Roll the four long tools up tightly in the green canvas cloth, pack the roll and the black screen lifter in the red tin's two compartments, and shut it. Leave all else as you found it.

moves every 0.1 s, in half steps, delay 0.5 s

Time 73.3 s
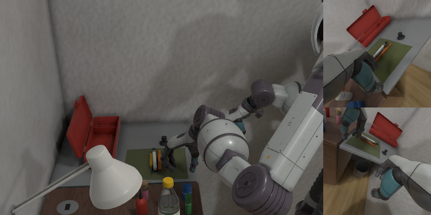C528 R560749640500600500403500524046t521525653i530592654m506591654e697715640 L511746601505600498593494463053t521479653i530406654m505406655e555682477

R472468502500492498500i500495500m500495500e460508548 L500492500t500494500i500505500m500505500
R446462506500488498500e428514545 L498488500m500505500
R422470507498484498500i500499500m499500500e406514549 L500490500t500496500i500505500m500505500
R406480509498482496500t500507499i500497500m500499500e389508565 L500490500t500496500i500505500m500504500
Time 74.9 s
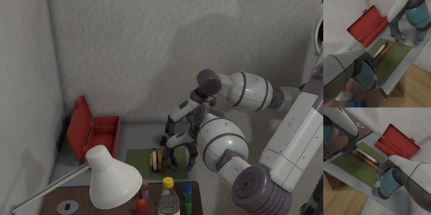C528 R512745644506600500400506492033t521531653i530585655m505585654e644715663 L511746601505600498593494463027t522465652i530418653m506417654e555682477

hold
R502518492500498500500 L502518502
R504534486 L502536504
R504540488500498500500 L502540504
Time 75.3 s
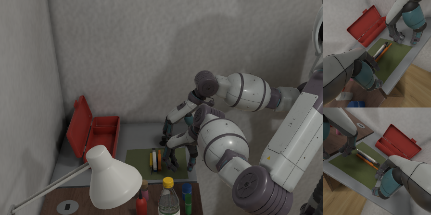C528 R512745644505600501400505492033t521531653i530585655m505585654e644715663 L511745601505600498593495463034t522469653i530415655m505415655e555682477

R498528496 L500530502500500502500
R498516500 L502518502
hold
hold
R516506500500500502500 L520510498500500500500
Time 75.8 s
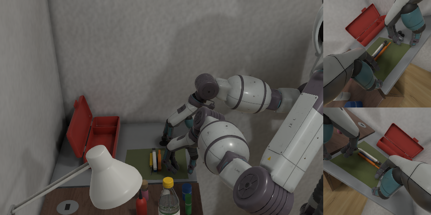C528 R513750642505600501401506491033t521531653i530585655m505585654e645715662 L512751601505600498593494463034t522469653i530415655m505415655e556684479

R532506502500500506500 L536510498500500504500e514506490
R544508502498500508500 L546512496500500506500
R542510504498500512500 L546512496502500510500i500501500m501500500
R536512504500500522500 L540516496506498518500t500501500i500502500
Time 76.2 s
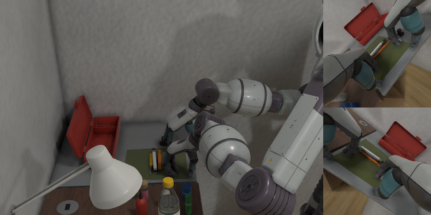C528 R512753642505600501401505490034t521531653i530585654m505585654e646715662 L511752602504600499593496463034t522469653i530416654m506415655e557685479

R530516504500500532500i500497500 L534520496510496528500
R530518504498500536500 L534522496510496534500
R530518504498500536500 L534522496510496536500i500504499m499501500e558526490
R528518504498502536500m501499501 L532522498512494534500
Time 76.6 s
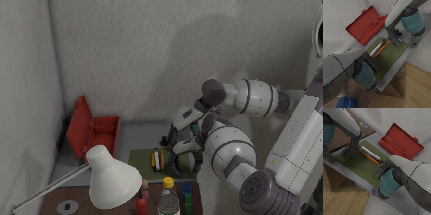C528 R519753642499600499400499491034t521531653i530587655m505585654e657716662 L518753601499600500593501463032t521467653i530413655m506415655e562687476

R526520502496502536500 L528522500512494534500
R522518502496500536500i501499500m501497500 L524520500512494534500m500504500
R516516502498500536500 L518518498510494534500e546524508
R508514502498502538500i500501500m500495499 L512516502510494536500m501506499e536524516
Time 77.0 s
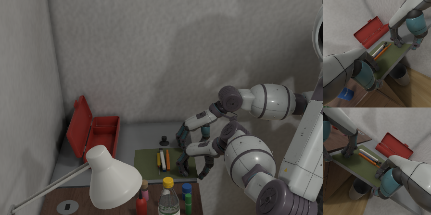C528 R524755643474597498404474491034t521531653i530586655m505587654e677716661 L524754601476597508591525467036t521469653i530413655m506413655e574692473

R500512500496502538500m499495499 L504512502510492536500e530524524
R498510500496502538500m499496499 L500510504510492536500m501505498
R494508500498502538500 L496510506510494536500
R488512496498502536500m500501500 L492512510510496536500i500499500m500499500
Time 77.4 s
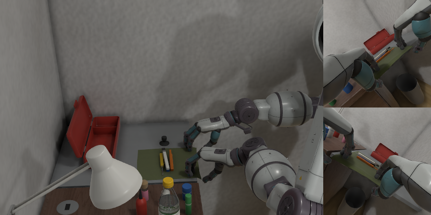C528 R528757643449586496414449493035t521531653i530584655m506588656e691713660 L528757601451586515582551475036t521469653i530415654m505411655e585698473

R480512494498500532500m500502500 L484512512508498532500
R486510496498500520500m500502500 L488508510504500520500m499498501
hold
Lm500499500
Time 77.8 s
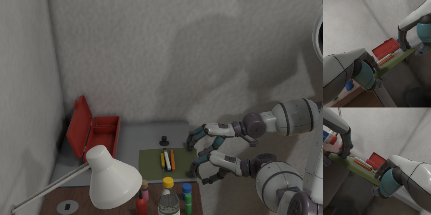C528 R527758643425566495435425496032t521531653i530585655m506583654e693713659 L527758602427566517564575484032t521469653i530416654m506417653e591703479

hold
hold
hold
L498502498
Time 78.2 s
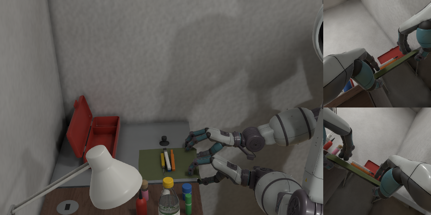C528 R524759642415553494447415497033t521531653i530585655m506585654e688714658 L524759604417553519551585487033t521469653i530415654m506415654e591706485

R500502500 L500504498
hold
hold
L500500500
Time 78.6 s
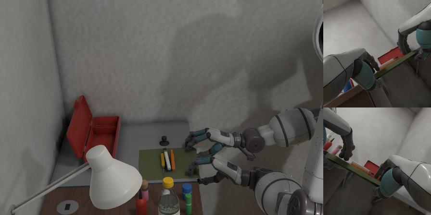C528 R524759642415553494447415497033t521531653i530585655m506585654e688714658 L525759604417553519551585487034t521469653i530415654m506415654e591706485

hold
L506494496498500488500t500504500i500496500m500496500
L518484488494500468500t500508500i500492500m500493500e502482462
L524474486488502454500t500510500i500490500m500490500e494472448
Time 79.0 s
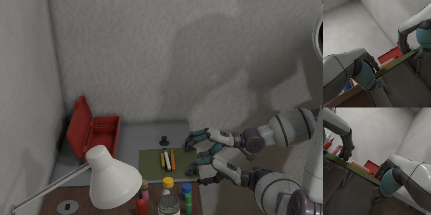C528 R524759642415553494447415497033t521531653i530585655m506585654e688714658 L525759604417553519551585487034t521469653i530415654m506415654e591706485

L518470492484508446500t500511500i500489500m500489500e480466450
L502464504486508444500t500511500i500490500m500489500e464472470
L480458520488502446500i500493500e450482500
L460458534488494450500e442498538
L440448548490486454500e431510573
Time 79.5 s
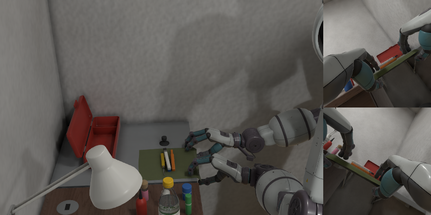C528 R524759642415553494447415497033t521531653i530585655m506585654e688714658 L527757602427566517564575485045t521475653i530409654m506409654e591702478

L432456555490482454500e429516595
L426464555492482460500e433514605
L424474549494480468500e443508600
L426492543496480478500e457506590
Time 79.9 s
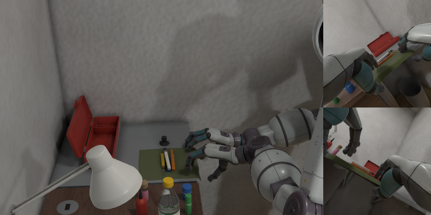C528 R524759642415553495447415497033t521531653i530585655m506585654e688714658 L525749605462592510589539477069t521487653i530398654m506397654e581698478

L430504537498482486500e467504578
L438514532498484490500e475502566
L454522524500488494500e486502548
L476530512500494498500e498504524
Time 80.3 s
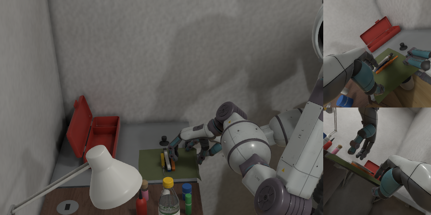C528 R524759642415553495447415497033t521531653i530585655m506585654e688714658 L511742616491600502599509489070t521487653i530397654m506397654e568701499

L492538504e506506506
L498536500e508506500
L500526500e508504498
L502514500
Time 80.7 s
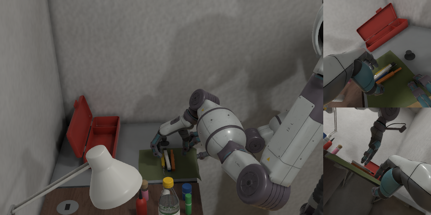C528 R524759642415553495447415497033t521531653i530585655m506585654e688714658 L499744623500600500600500499070t521487653i530397654m506397654e562702513

hold
hold
hold
Lt500494500i500504500m500503500
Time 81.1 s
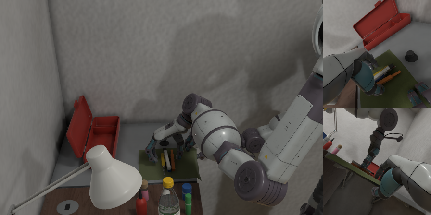C528 R524759642415553494447415497033t521531653i530585655m506585654e688714658 L497751624500600499600500501070t521487653i530397654m506397654e563703515

L502500500500502500500t500491500i500508500m500507500
L504500500t500488500i500510500m500510500
L504502500t500489500i500511500m500510500
L504502498t500492500i500505500m500510500
Lt500499500m500501500
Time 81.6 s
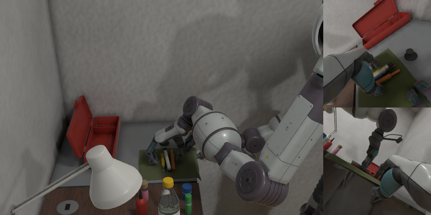C528 R524759642415553494447415497033t521531653i530585655m506585654e688714658 L498752624500600500600500501068t521486653i530398654m506397654e563703514

L504502500t500495499i500504500m500501500
Lt501492498i500507499m500502499
L504500500
L504500500t501493499i500505499m500503500
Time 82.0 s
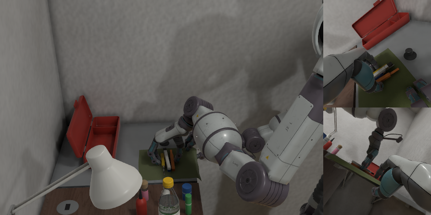C528 R524759642415553494447415497033t521531653i530585655m506585654e688714658 L498752624500600500600500500044t521474653i530410654m506409654e564703514

Li500505499
Lm500502500
Li500506499m500503499
hold
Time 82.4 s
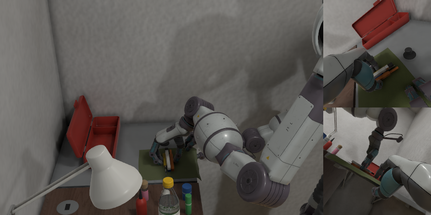C528 R524759642415553494447415497033t521531653i530585655m506585654e688714658 L499753624500600500600500500036t522469652i530413654m506412654e564703514

hold
Lm500502500
Lt500494499
hold
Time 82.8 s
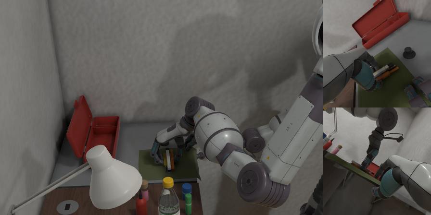C528 R524759642415553494447415497033t521531653i530585655m506585654e688714658 L499753624500600500600500500035t522469653i530414654m506413654e564703514

L502498500t500501501i500500501m500500501
L504496500t500502501
L506498500m500501500
L508500500
L508502500t500499500
L506502500i500501499
L504502500
Lt500498499
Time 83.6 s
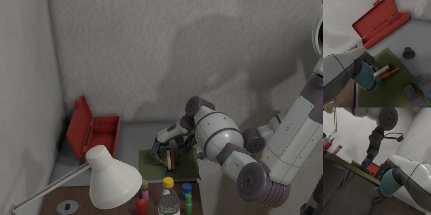C528 R524759642415553494447415497033t521531653i530585655m506585654e688714658 L500752624500600500600500500038t521472654i530413655m506413655e564703514

hold
hold
Lt500501499i499499500m500498499
Lt500505500i499495500m500494499
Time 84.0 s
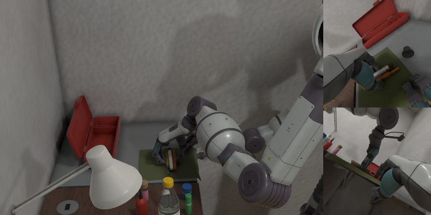C528 R524759642415553494447415497033t521531653i530585655m506585654e688714658 L501752624500600500600500500037t521471654i530414654m506414655e565704513

Lt500505500i500494500
L500498500i500496500m500497500
hold
L500498500
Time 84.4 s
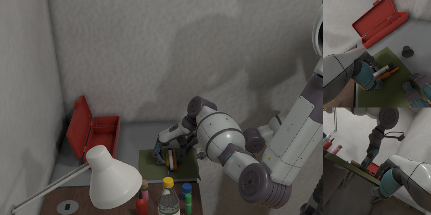C528 R524759642415553494447415497033t521531653i530585655m506585654e688714658 L502753624500600500600500500039t521472653i529413654m506412654e565704513

L500494500i500501500
L500478500
L502464498
L516462488500504504500e496492478
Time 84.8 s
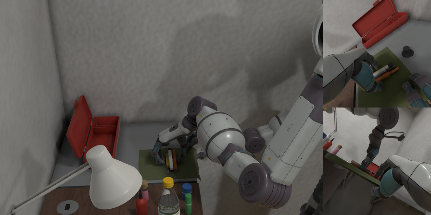C528 R524759642415553494447415497033t521531653i530585655m506585654e688714658 L502752624500600500600500500047t521476653i529408654m506408654e565704513

L536470476500510508500e506494454
L556480464500514512500e521496434
L568490457502516516500e531494420
L568500455504518522500e539492412
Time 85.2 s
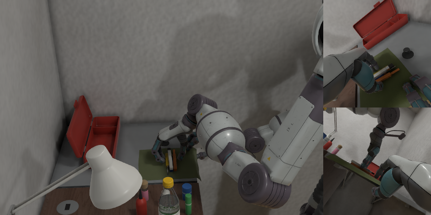C528 R524759642415553494447415497033t521531653i530585655m506585654e688714658 L502747624499600500600501499047t521476653i529409654m506408654e565703513

L564514455504516526500e545490412
L558528456504516528500e549490418
L552534458506516532500e551486422
L552542458508514532500e551486428
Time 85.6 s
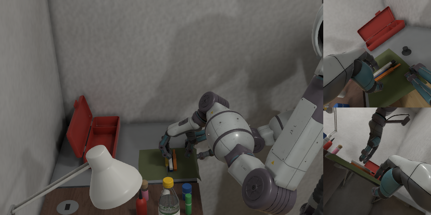C528 R524759642415553494447415497033t521531653i530585655m506585654e688714658 L512743617490600501599510490047t521476653i529409654m506408654e568702500

L548542462508514532500
L538540470508510534500
L522536480510504536500
L508532490510498538500e536516504
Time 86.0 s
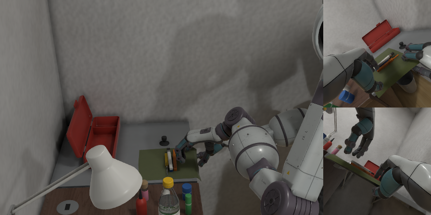C528 R524759642416553494447415497033t521531653i530585655m506585654e688714658 L523747607470595507593531480047t521476653i529409654m506408654e578700482

L498528500510494540500e528524524
L488524506512494542500e522526536
L484520510510494540500e512526542
L480512512508498532500
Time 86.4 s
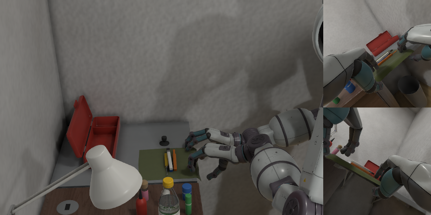C528 R524759642415553494447415497033t521531653i530585655m506585654e688714658 L530755601445582515579558478047t521476653i529409654m506408654e588699473

L478506514506500526500
L482500510504500516500
hold
hold
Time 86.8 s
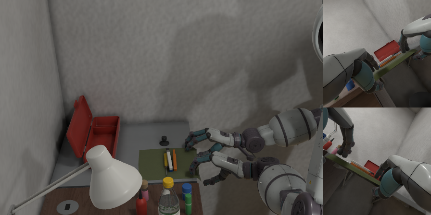C528 R524759642416553494447415497033t521531653i530585655m506585654e688714658 L527758602423561518559579486047t521476653i529409654m506408654e593704480

hold
hold
hold
hold
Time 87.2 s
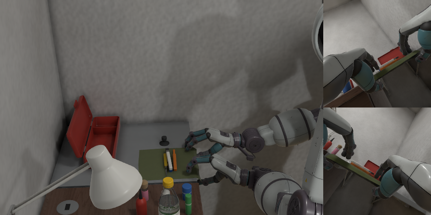C528 R524759642415553494447415497033t521531653i530585655m506585654e688714658 L524758604417553519551585488047t521476653i529409654m506408654e592706484

R502498500i500498500m500498500 L502500498t500499500i501501500
R504494500t500504501i500494500m500495500 Lt500496500i501504500m500504500
R504492500 L504502498i500504500
R502490500t500504500i500494500m500495500 Lt500496500i500504500m500504500
R502490500t500505500i500494500m500495500 L504502500t500497500i500504500m500504500
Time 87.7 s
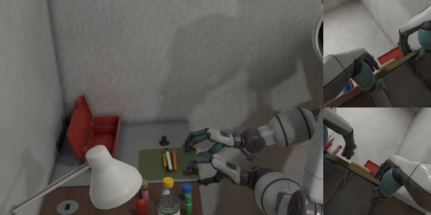C528 R524759642415553494447415497033t521531653i530585655m506585654e688714658 L524758604417553519551585488047t521476653i529409654m506408654e592706484

R502488500t500501500i500494500m500495500 L502498500t500497500i500504500
R504490500i500494500m500495500 L504494500t500497500i500504500m500504500
R504492500i500494500m500495500 L504492498t500497500i500504500m500504500
R504494500i500494500m500495500 L504490498t500496500i500504500
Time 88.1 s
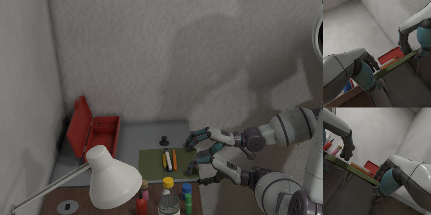C528 R525757642416553494447415497023t522535654i530578655m506579654e689714658 L524758604417553519551585488038t521472653i530414654m506413654e592706484

Ri500493500m500495500 L502490500i500504500m500504500
R502498500i500493500m500495500 L502490500t500496500i500504500m500504500
R504500500i500493499m500495500 L504492500t500496500i500504500
R504502500m500495500 L504494500t500496500i500504500m500504500
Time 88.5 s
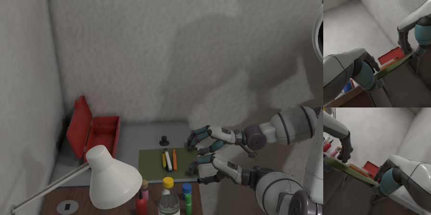C528 R526755642416553494447415497015t522535654i530570655m506572655e691713658 L525757603417553519552585488030t522468653i530419654m506418654e592706484

R504504500m500494500 L504496500t500496500i500505500
Rt500508498i500495498m500498499 L504498500t500496500i500505500m500504500
Rt501520495i499488495m501496497 Lt500496500i500505500m500504500
Rt503528491i498482492m501493495 L502502500t499496500i500505500m500504500
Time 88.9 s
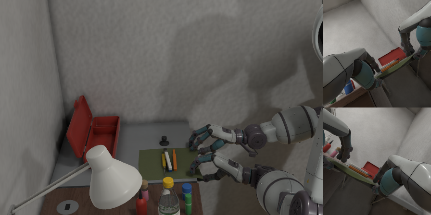C528 R526755642416553494447415497009t522535654i530563655m506567655e692713658 L526755603417553519552585488021t522464653i530423654m506422654e593705483

Rt502521493i498484493 L502504498t499496500i500505500m500504500
Rt502514496i497487495m500497499 Lt500496500i500505500m500504500
R498504498500500498500t501510497i494492497 L500498500500500498500t500496500i500505500m500504500
R492492500502500486500t502512496i494492496m500497499 L492486500496498486500t500496500i500506499m500504500
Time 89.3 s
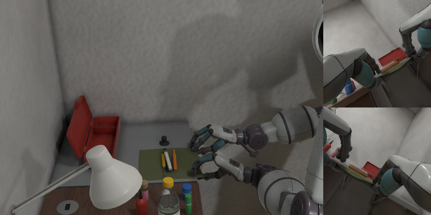C528 R527755642415553494447415497000t522544652i530560654m506561653e692713658 L527755603417553519552585488010t522459653i530430655m506427654e593705482

R484478500502500472500i497490496 L484474500494498474500t500496500m500504500
R480468500502500468500t504511497 L482468500494500470500t500495500m500504500
R484470500502500470500 L482470500494500472500t500498499m500504500e480482480
R490480500502500482500t504510497i499490496m500497499 L486482500496500482500m500504501
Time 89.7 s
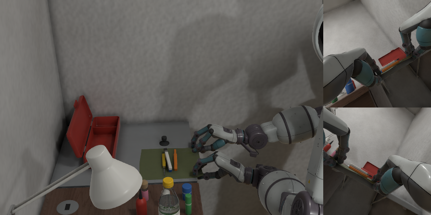C528 R527755642416554494446416497000t519547651i531560654m506561653e692713658 L527755603418555519553584487000t521454653i530435655m506432654e593705482

L494494500t501489497i499505498m500501499
Rt504511497i499489496 Lt501488497
Rt504513496i498489495m501496498 L502498500t502487497i500506498
Ri498488495 Lt502488497
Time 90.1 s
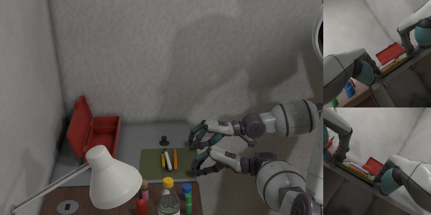C528 R524749642430571496429429495000t519547651i530560654m506560653e692714657 L524749603431571516569571484000t521455654i530438655m506437654e591702478

Rt504515495m501496498 Lt502488496i499509497m500501499
Rt505516495i500487495 Lt502487496m500502499
Rt505517494m500495497 Lt502487496i499510496m500503499
Ri498486494 Lt503486496i500510496
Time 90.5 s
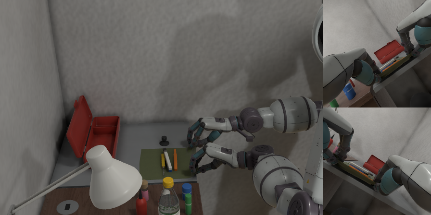C528 R524750642430572496428430495000t519546652i530559654m506560653e691714657 L524749603432572516570570484000t520452653i530436655m506437654e590702477

R500500500t504518493m501494497 Lt503485495i500511496
Rt505519493i498486493 Li499511496
Rt506520493i500484493 Lt503485495i498512495m501504498
Rt506521493m500493497 Lt504486496i498511496
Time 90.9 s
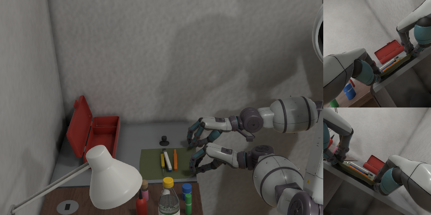C528 R524750642430572496428430495000t519546652i532558654m506560653e691714657 L524750603432572516570570484000t519451653i530437655m506436654e590702477

Rt506522492i500483492
Rt505523491i495486493m500492496
Rt505523491i496485493 Lt504484495i499512495m500505498
Rt506524491i497483492 Lt504485495i500511496
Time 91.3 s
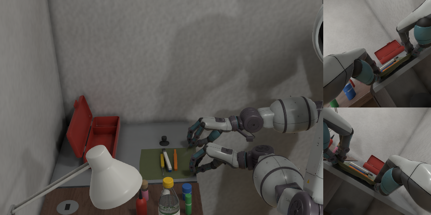C528 R524750642430572496428430495000t518546651i529560654m507561653e691714657 L524750603432572516570570484000t519450653i530437655m506436654e590702477

Rm502492496
hold
hold
Li498511496
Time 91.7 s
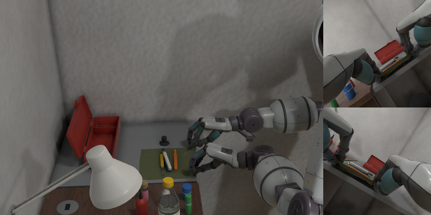C528 R524750642430572496428430495000t518548651i529559654m505560653e691714657 L524750603432572516570570484000t519450653i529437655m506436654e590702477

hold
hold
hold
hold
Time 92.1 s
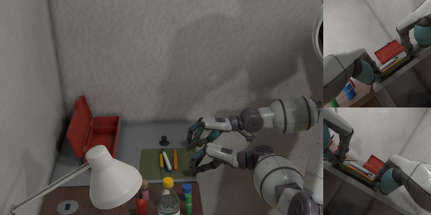C528 R524750642430572496428430495000t519548652i531559654m506560654e691714657 L524750603432572516570570484000t519450653i531437655m506437654e590702477

hold
hold
hold
hold
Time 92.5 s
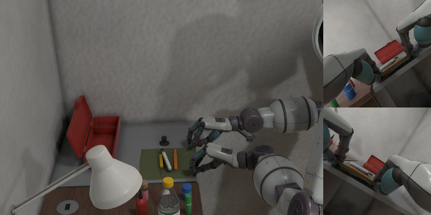C528 R524750642430572496428430495000t519548652i531559654m507560654e691714657 L524750603432572516570570484000t519450653i530437655m506437654e590702477

hold
hold
hold
hold
